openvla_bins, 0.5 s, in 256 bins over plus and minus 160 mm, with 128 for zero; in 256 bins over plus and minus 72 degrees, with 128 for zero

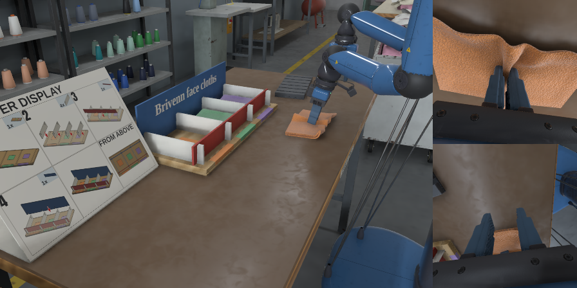R 455 -247 1431, -2 92 38, 89 19 -41, 36. L 330 -84 1322, -18 84 52, -43 41 -81, 9. Base. Camera 527, -1 -90 -44

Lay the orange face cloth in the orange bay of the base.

128 128 128 128 128 128 98 128 83 105 128 128 128 13 128 128 128
